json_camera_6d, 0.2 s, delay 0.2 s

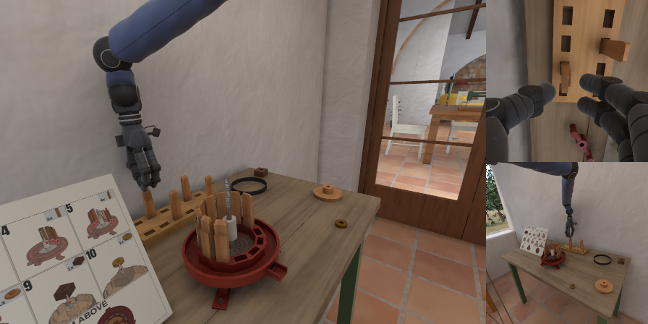R -305 61 708, 9 96 28, 76 11 -64, 26, tips 0 -25 177, 15 24 178, -15 24 178. Base. Camera 418, -5 -95 -31
{"arm": {"position": [-0.305, 0.061, 0.708], "rotation": [0.643, -0.269, 0.717, 0.761, 0.114, -0.639], "gripper": 0.026, "thumb": [0.000, -0.025, 0.177], "index": [0.015, 0.024, 0.178], "middle": [-0.015, 0.024, 0.178]}, "base": [0.000, 0.000, 0.000]}

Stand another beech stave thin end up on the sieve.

{"arm": {"position": [-0.305, 0.068, 0.709], "rotation": [0.644, -0.271, 0.715, 0.760, 0.117, -0.640], "gripper": 0.024, "thumb": [0.000, -0.023, 0.177], "index": [0.015, 0.022, 0.178], "middle": [-0.015, 0.021, 0.178]}, "base": [0.000, 0.000, 0.000]}
